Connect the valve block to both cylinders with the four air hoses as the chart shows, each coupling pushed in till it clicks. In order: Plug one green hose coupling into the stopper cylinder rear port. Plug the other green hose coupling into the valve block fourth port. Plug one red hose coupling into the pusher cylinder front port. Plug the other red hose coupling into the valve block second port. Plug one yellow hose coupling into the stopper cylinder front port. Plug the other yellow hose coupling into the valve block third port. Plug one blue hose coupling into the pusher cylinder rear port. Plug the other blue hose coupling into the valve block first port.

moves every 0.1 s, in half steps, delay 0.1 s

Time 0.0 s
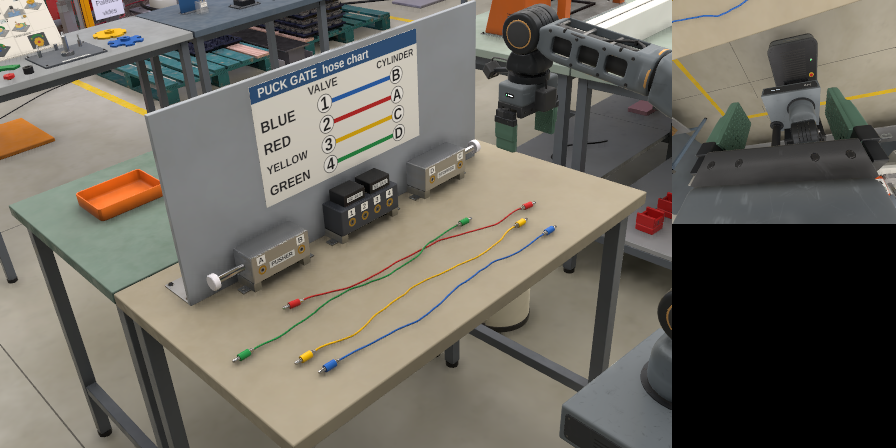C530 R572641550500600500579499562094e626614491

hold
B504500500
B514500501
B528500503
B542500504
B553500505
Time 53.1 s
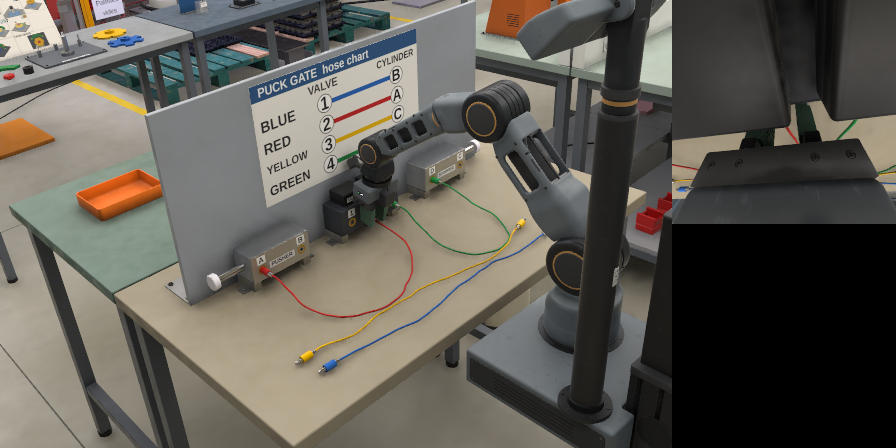C530 R501720626488598513575500566027e560633565

hold
R504488494
R509472490
R518460487500504500500
R532460488500508500500
R554464490500518500500
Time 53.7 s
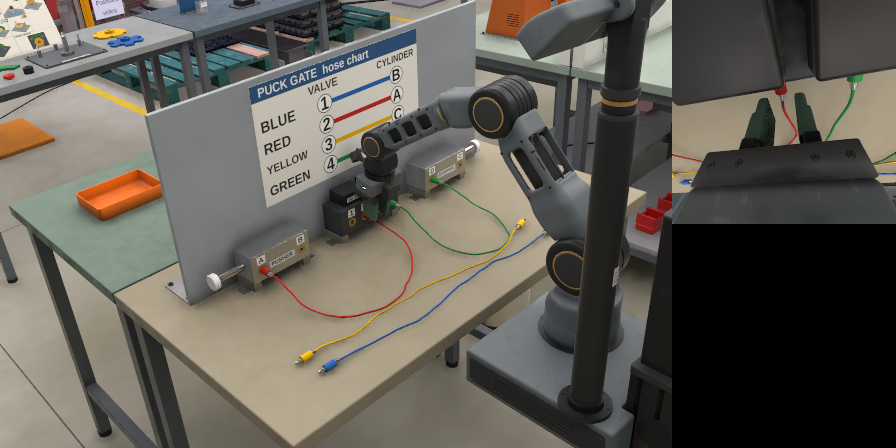C530 R505713623488598514576500564027e564629561

R574470492500530500500
R587480493497536499500
R593486497497538499500
R594492499499540498500
R594494499500540500500
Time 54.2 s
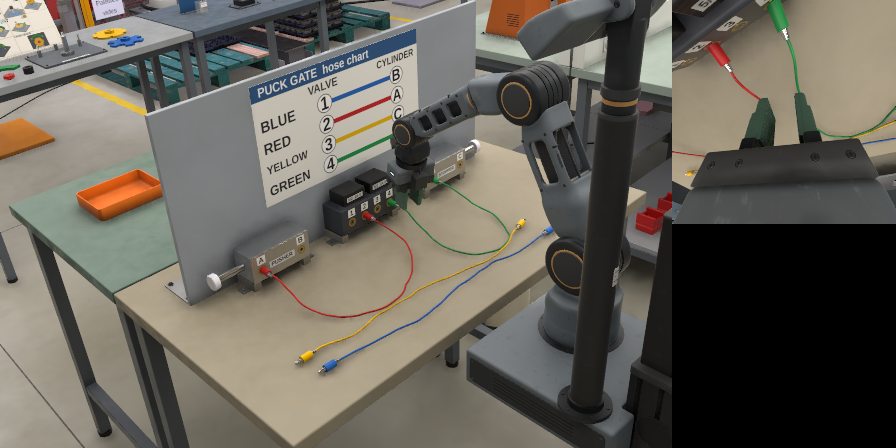C530 R525708622492598516591500541027e574622556

R594496501500540500500
R596498500499540498500
R596500500499540498500
R594502501499540498500
R595502503499540498500
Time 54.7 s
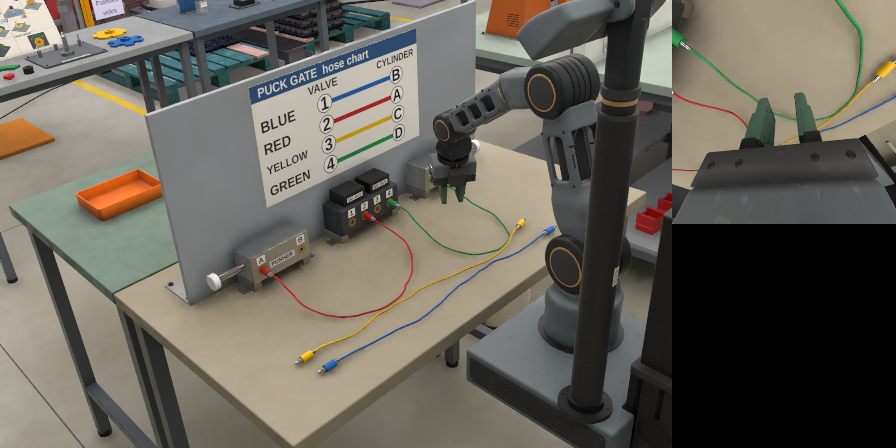C530 R550707622499598517600500506027e584618549

R596504500497540499500
R596506500500540500500
R594510501500540500500
R585514500499540498500
R577520499499540498500
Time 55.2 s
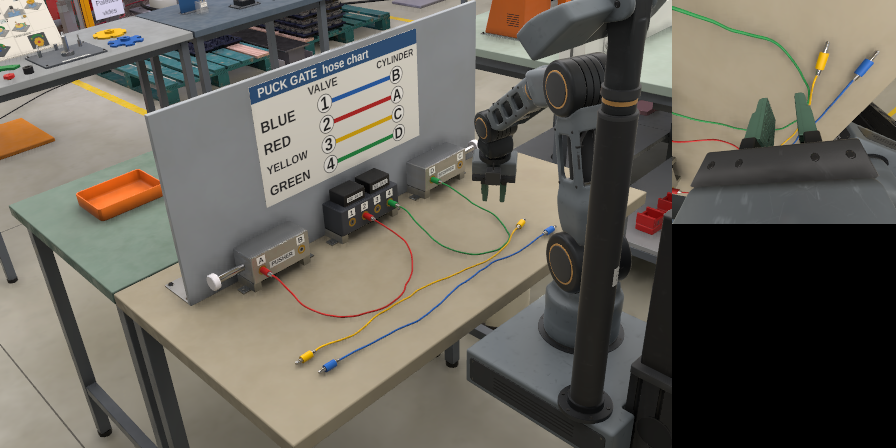C530 R576709622505599516594500467027e592616545

R558526500499538498500
R540528500500538500500
R523524500500530500500
R513518500500520500500
R506510500499510498500
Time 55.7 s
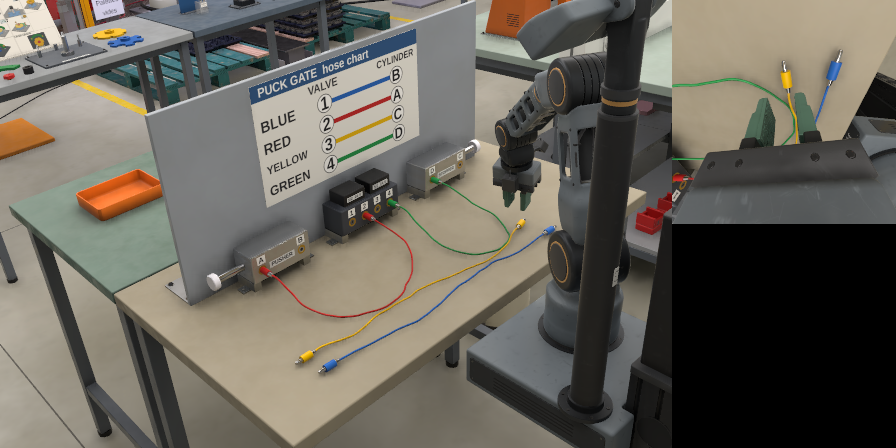C530 R586716622509599514581501441027e593617548

hold
hold
hold
R499514498500498500493
R499532498
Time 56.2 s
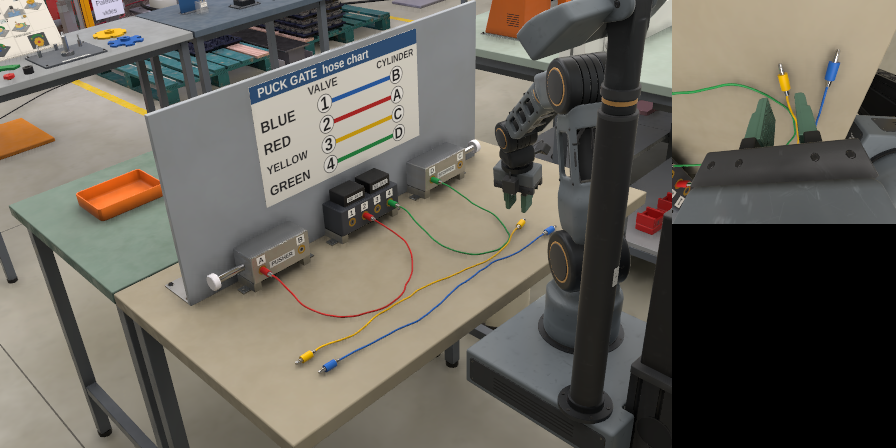C530 R587716622510599513580500440027e592617548

R501546497500498500500
R501550497500498500500
R500546496500496500500
R500538496500496500500
R499526498
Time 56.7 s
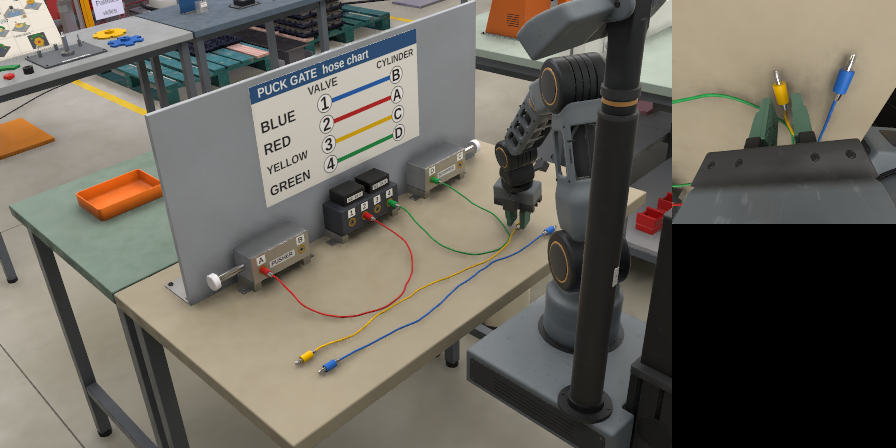C530 R587729621510599513582499442020e591619556

R499516498501498502479
R498508501
hold
R498504501
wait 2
R499494503
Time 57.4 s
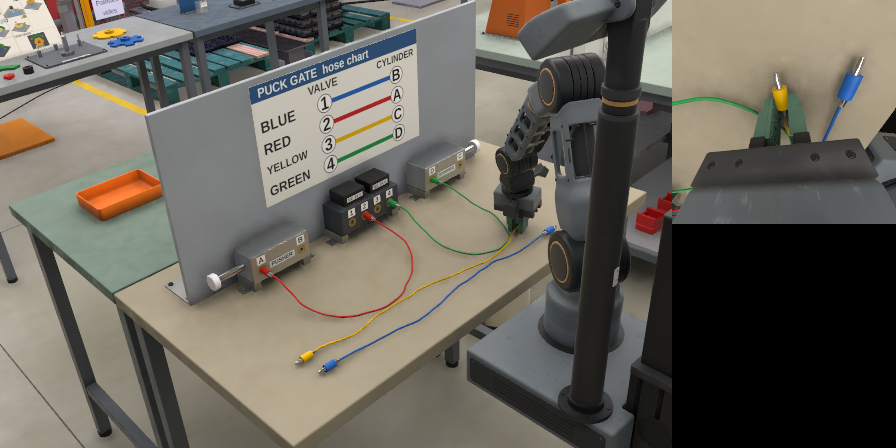C530 R586730621509599514582500443013e591620557

R498482505
R498466507500494500500
R497454510500486500500
R496448518500476500500
R495446527500468500500
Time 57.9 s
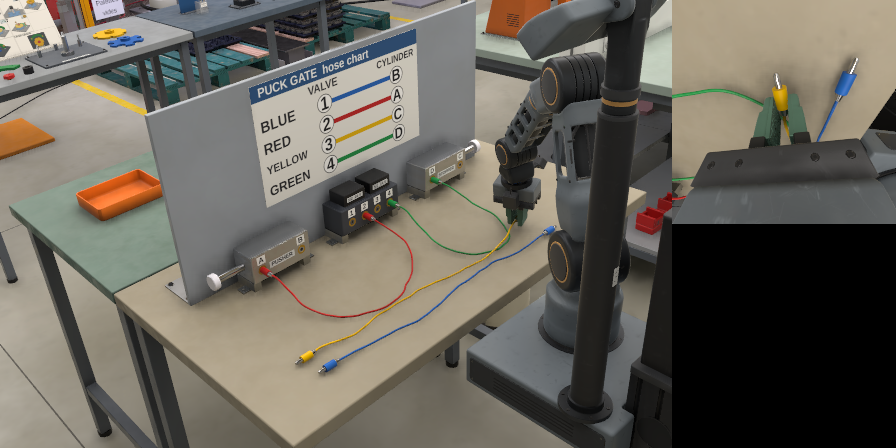C530 R586724622508599514585500447013e592618554

R493454543500464500500
R491462555500462500500
R490474566500462500500
R490484570502464499500
R490492574502464499500
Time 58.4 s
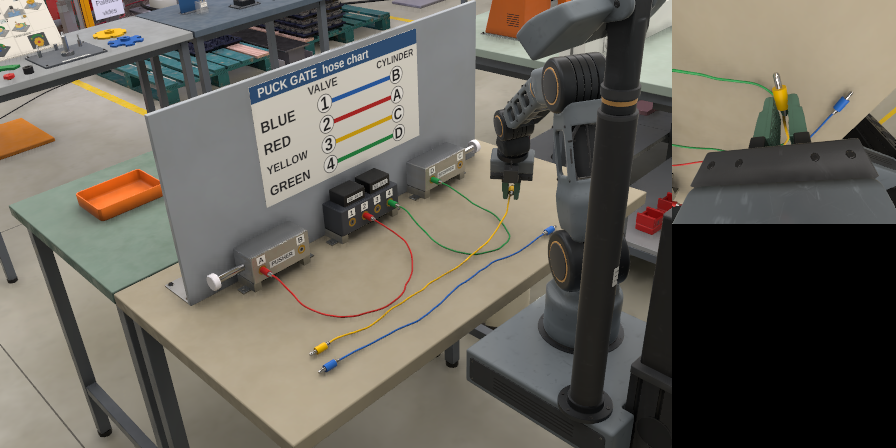C530 R584713634504599516597500477013e592619556

R490498576500464500500
R490502576500462500500
R488504575502462499500
R487506573502464499500
R484508572503464501500
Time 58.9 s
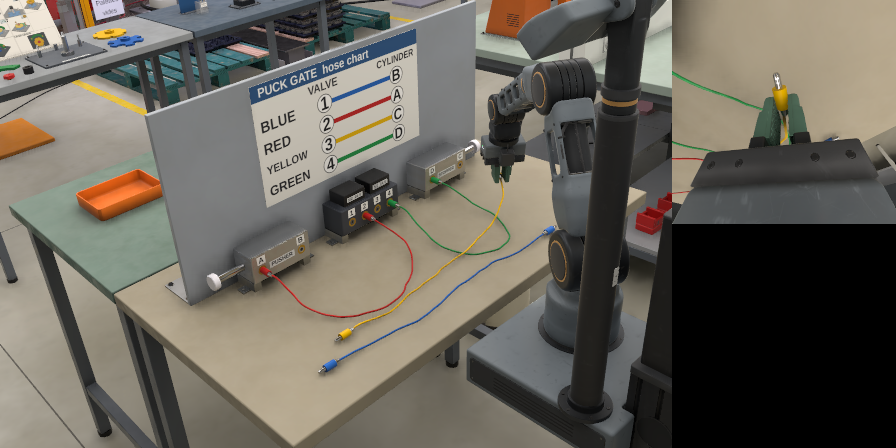C530 R581712654499599516599500510013e591626570

R484512570501464502500
R483514564500462500500
R482518554502462499500
R480520544503464501500
R480518531503464501500
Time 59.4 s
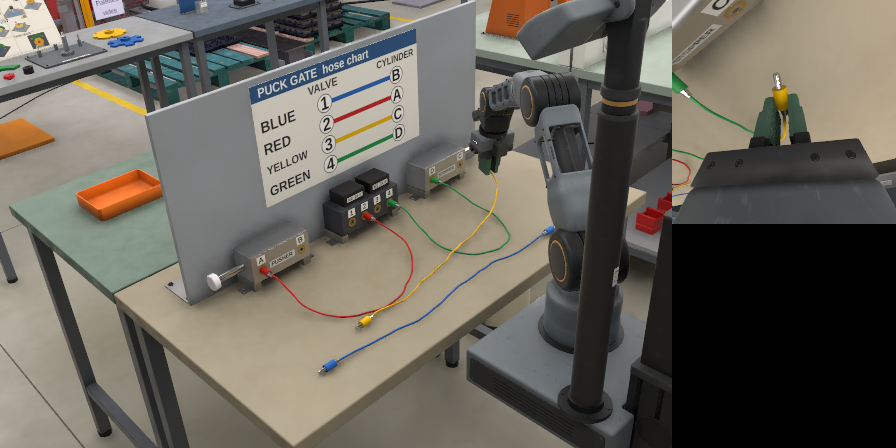C530 R577715671493599515590500543013e589638585

R482518522500464500500
R488514513500472500500
R493510509500482500500
hold
R498502501500498500500
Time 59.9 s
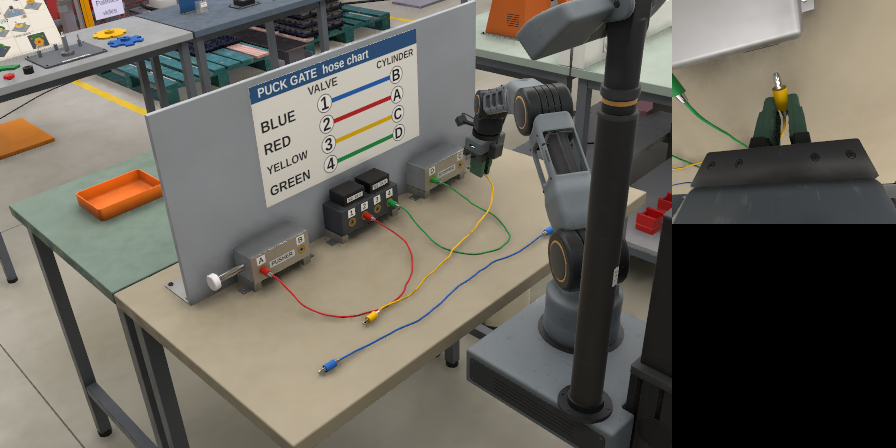C530 R573719676489599513576500565013e588645590

hold
hold
R494498507
R490498514
R486500518
R486500518
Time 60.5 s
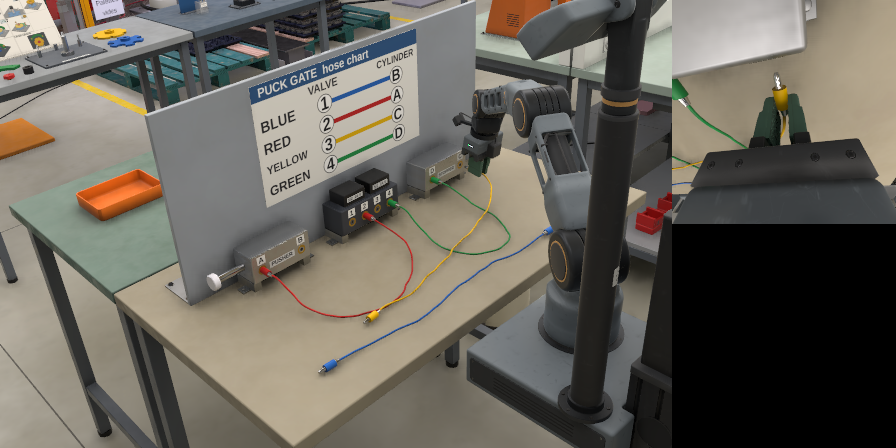C530 R572719678489599512575500566013e587647592

R487500516
R489500515
R488500513
R489498515
R485500516
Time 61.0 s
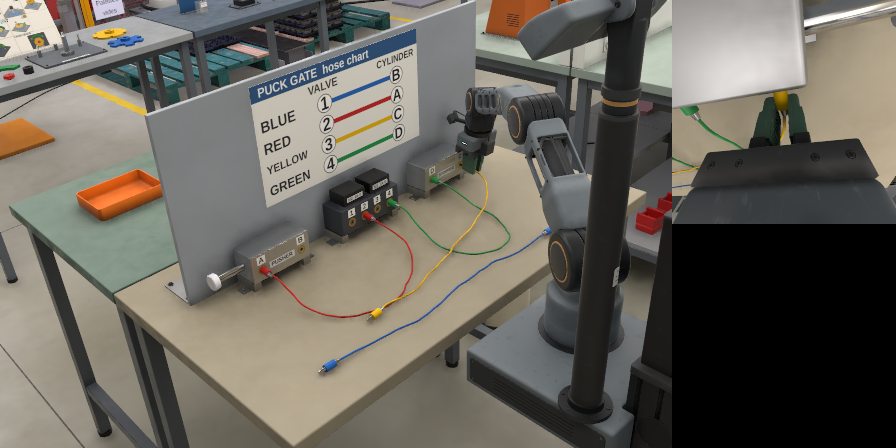C530 R569719682489599512575500566013e586651595

R485500516
R484500519503500501500
R482500522
R485500516
R486500514505500502500
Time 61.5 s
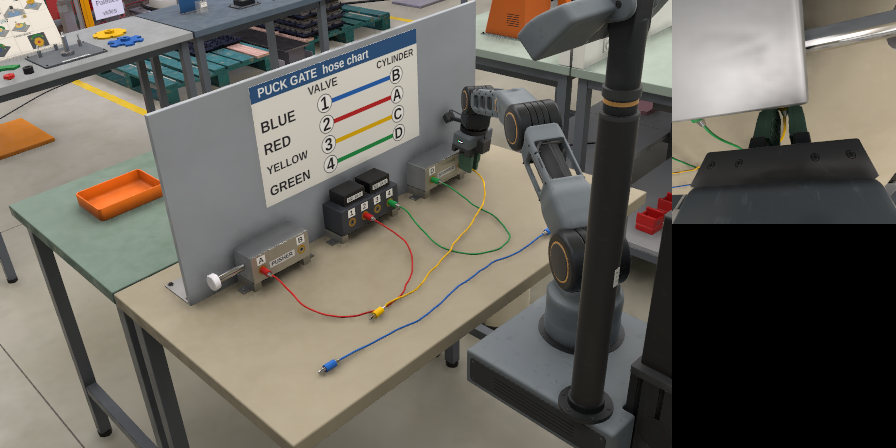C530 R567719684490599511575501566013e585656597

R489502511
R492502507
hold
R492502507
hold
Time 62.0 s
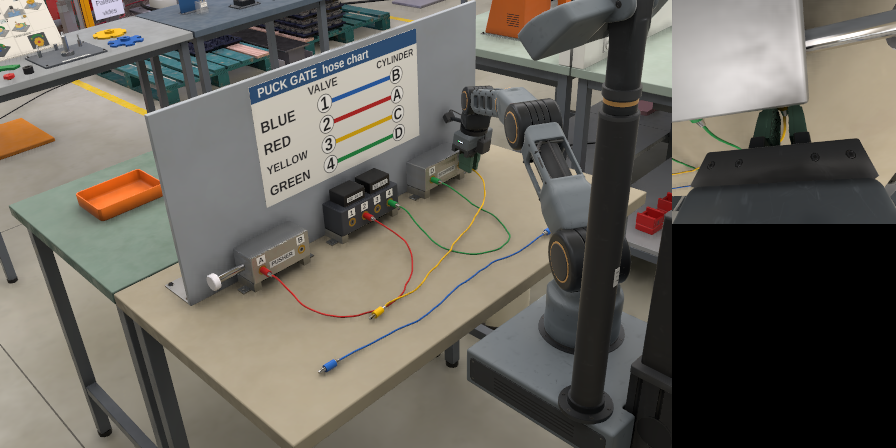C530 R567719684490599512575500566013e585655597

R494502507
hold
hold
R496502501
R499502498
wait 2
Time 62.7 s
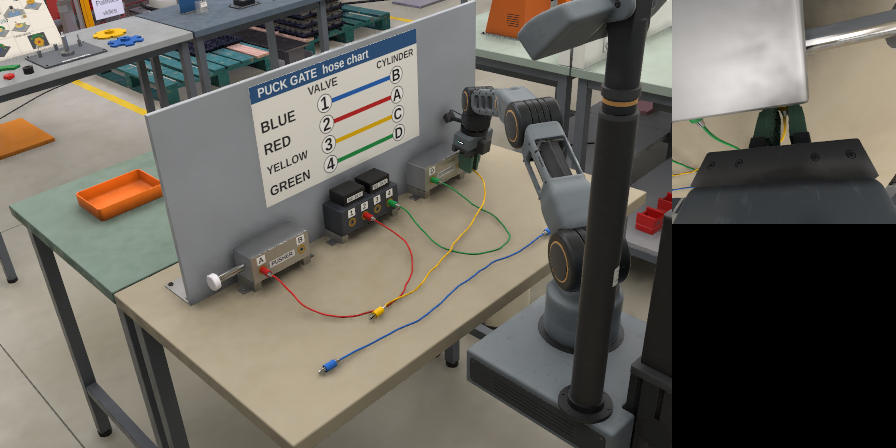C530 R567719684489599513575500566013e585653596

R497500499498500501515
R498498501
hold
hold
hold
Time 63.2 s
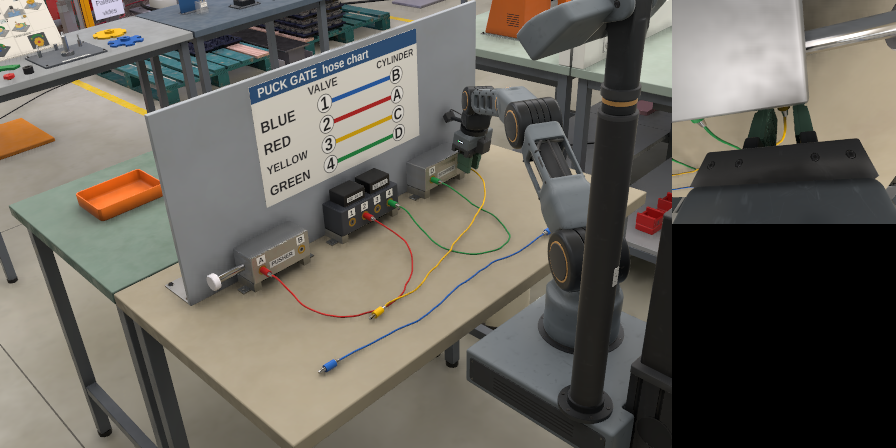C530 R567719684489599512575500566027e585654596

R500500500
hold
hold
R506482493
R510464486
R504454466502496499500
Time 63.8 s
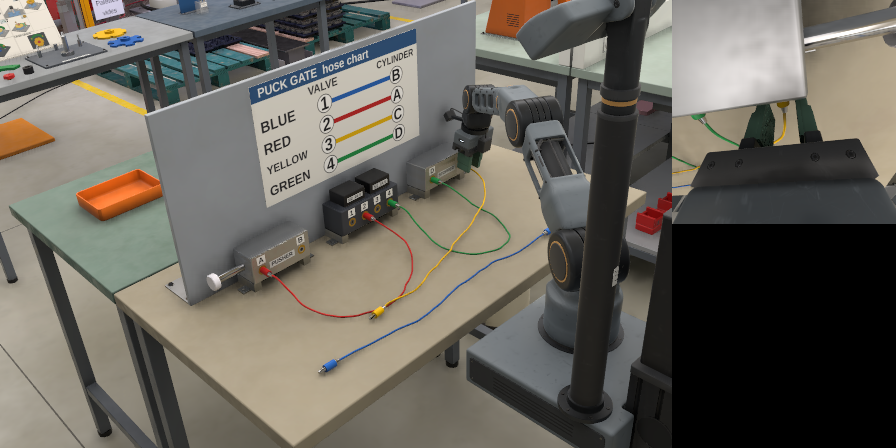C530 R568717683489599512575500566028e585653596

R491458448500492500500
R474464424500482500500
R461474408500470500500
R451484399500464500500
R447490398500462500500
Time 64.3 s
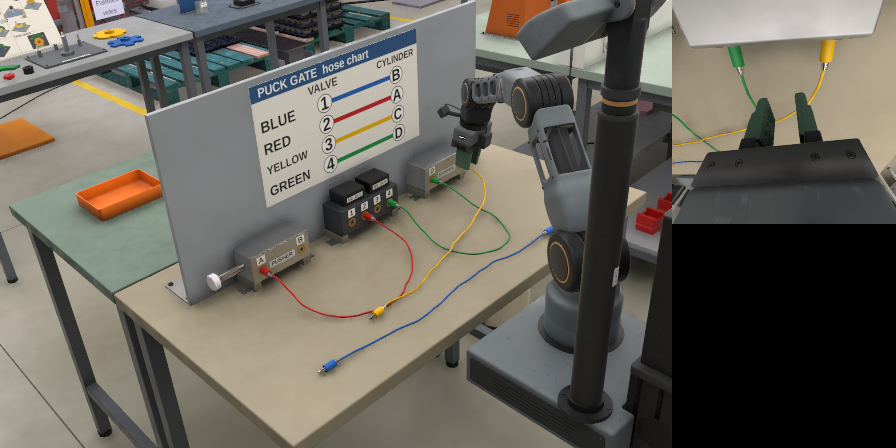C530 R562708665487599511563499578028e585637583

R447496398497462499500
R446498396497460499500
R444500397498460501500
R442500398500460500500
R442498398500460500500
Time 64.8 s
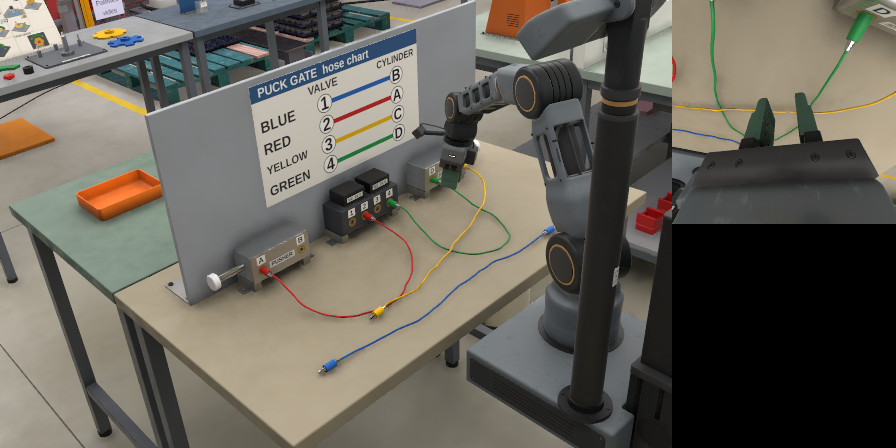C530 R546707636484599505529499596028e582623562

R442498398498462501500
R444500397498462501500
R444500397498460501500
R444500397498460501500
R442500398498460501500
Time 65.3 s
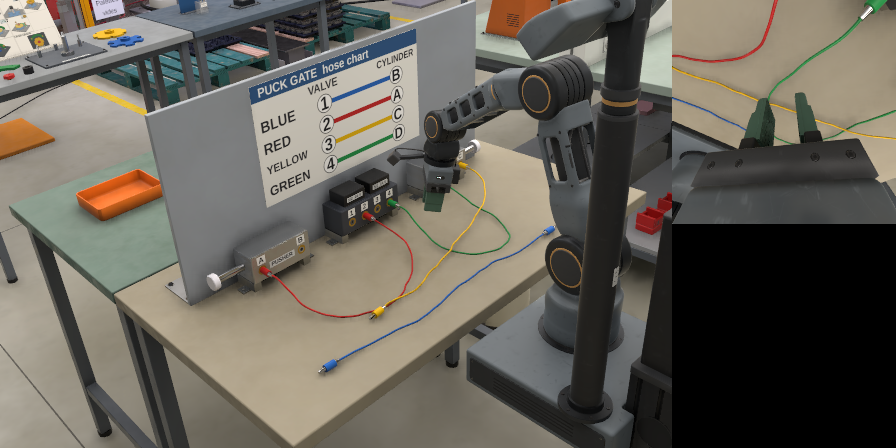C530 R532707609483599499494500600028e582618548

R442500398500462500500
R444498397500460500500
R444498397498460501500
R442500398498460501500
R442504396498460501500
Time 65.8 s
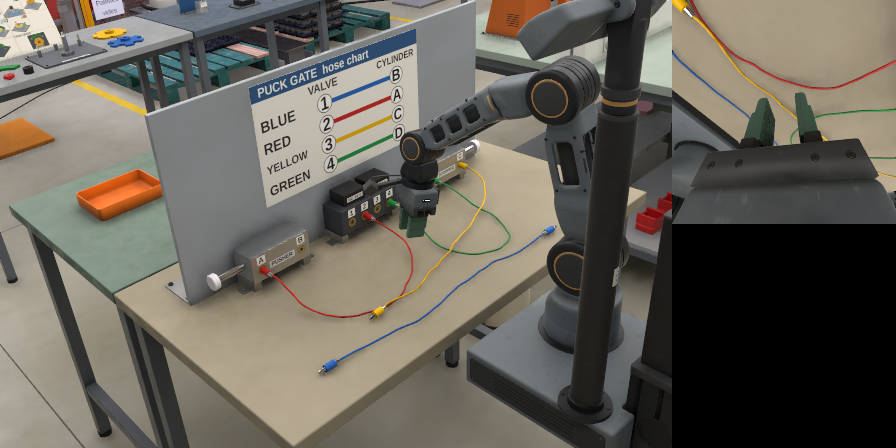C530 R519707585485599494463500593028e582616541

R444506397498462501500
R446512401498462501500
R448518406498462501500
R457526420500460500500
R469530439500462500500
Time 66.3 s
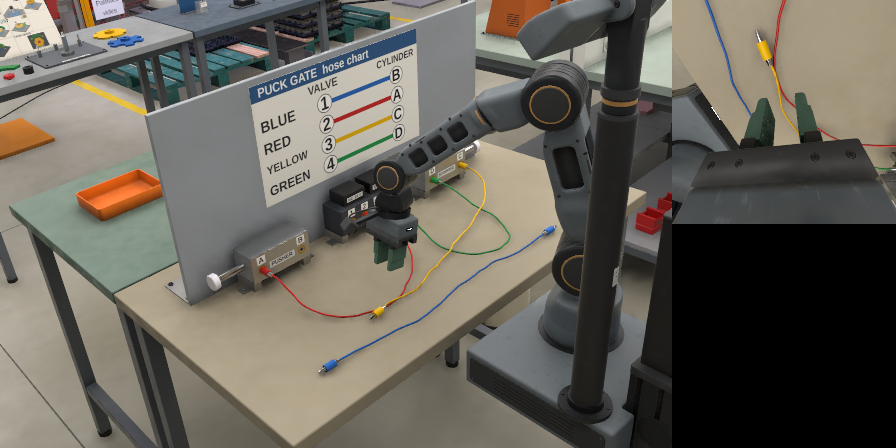C530 R505711557488599489431500572028e577617536

R480530463498470501500
R487524482498480501500
R495512493
hold
R500500500
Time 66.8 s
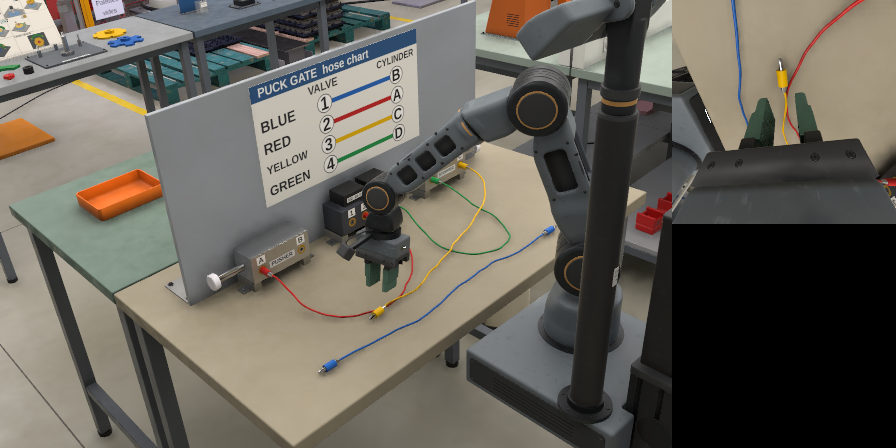C530 R502716552490599487420500560028e572618537

hold
R497502499500500500493
R488508485
R477518472500502500500
R468532461500504500500
R467544459500506500500
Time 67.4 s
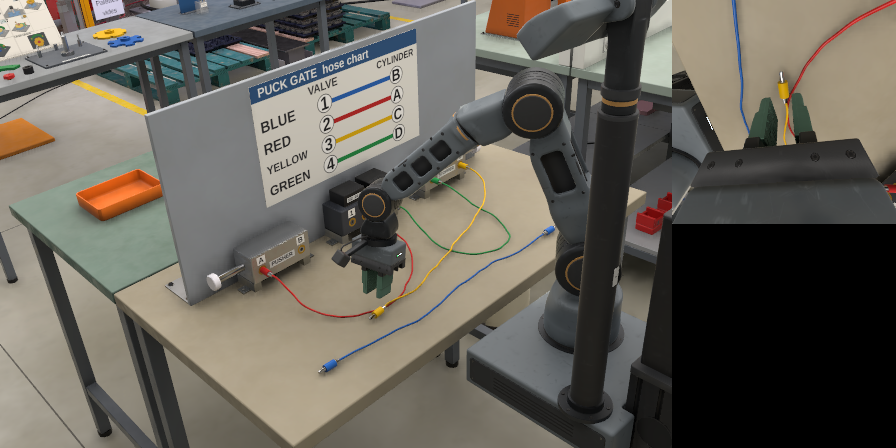C530 R499719548490599487421500561021e570619536

R476546471500506500500
R488544485500506500500
R498534494499506503500
R502524499499504503525
R501512502500502500500
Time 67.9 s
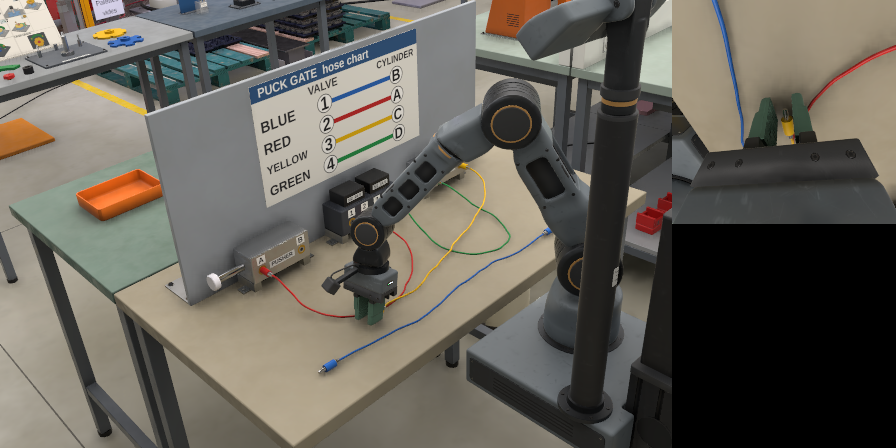C530 R495730543489599487424500565021e560623536

hold
hold
hold
R500498500
hold
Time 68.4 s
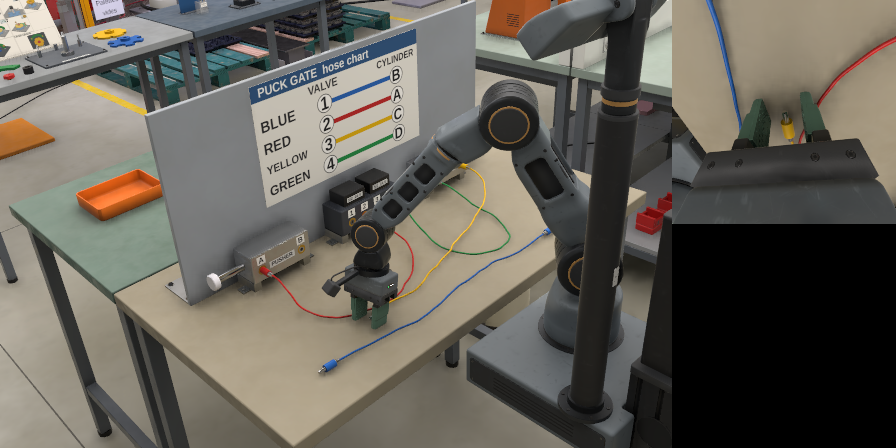C530 R495730543489599488425500566044e560623536

hold
hold
R503500503
R507500508
R514500514
R519500521
